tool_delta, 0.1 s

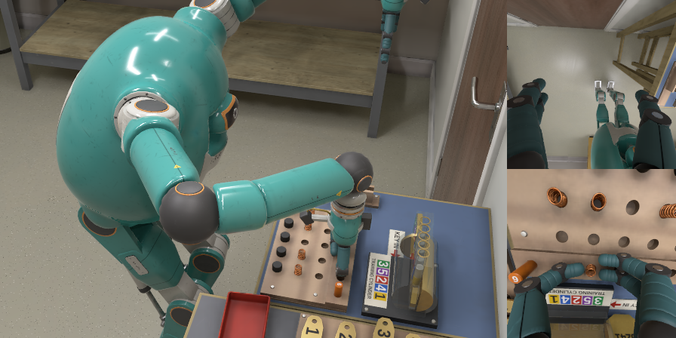R 172 968 859, 0 100 3, 8 -3 100, 18, tips 0 -18 129, 12 17 130, -12 17 130. L 315 771 1367, 0 100 0, -22 0 -98, 126, tips 0 75 145, 12 -74 147, -12 -74 147. Base. Camera 974, 0 65 76, 100 0 0

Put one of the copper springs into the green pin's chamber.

R500500498500500500501t500500501i500499500m500500500 L500500500
